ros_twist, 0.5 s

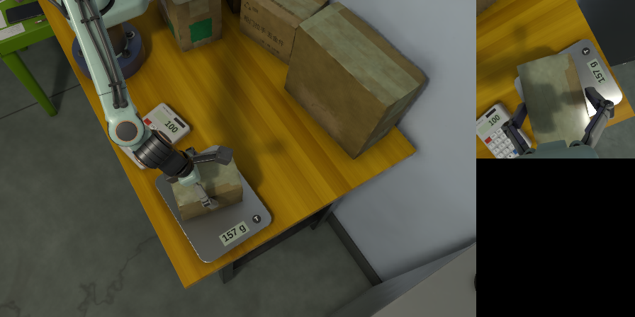R 456 33 85, 8 36 -93, 98 -20 0, 92. Camera 734 -75 808, -36 23 -90, 51 86 2

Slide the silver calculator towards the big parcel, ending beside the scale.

twist: {linear: {x: -0.083, y: -0.001, z: 0.080}, angular: {x: -0.43, y: 0.05, z: 0.36}}
gripper: {position: 0.092}
